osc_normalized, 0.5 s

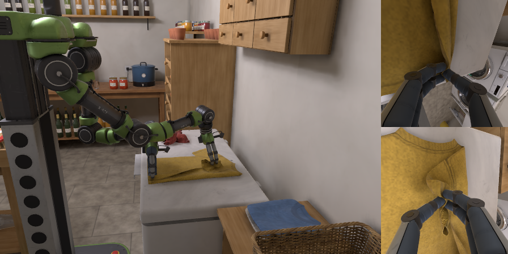R 682 -16 896, 19 -47 -86, 0 -88 48, 0, tips 0 -7 146, 12 5 147, -12 5 148. L 386 -87 880, 0 -54 -84, 0 -84 54, 0, tips 0 6 145, 12 -5 147, -12 -5 147. Base. Camera 389 -1193 1484, 14 94 -32, 99 -15 1

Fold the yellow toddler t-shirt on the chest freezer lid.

[-0.001, 0.024, -0.052, -0.022, -0.006, 0.010, 1.00, 0.000, 0.000, 0.000, 0.000, 0.000, 0.000, 0.000, 0.000, 0.000, 0.000, 0.004, -0.008, -0.028, -0.002, 0.001, 1.00, 0.000, 0.000, 0.000, 0.000, 0.000, 0.000, 0.000, 0.000, 0.000, 0.000, 0.000, 0.000]
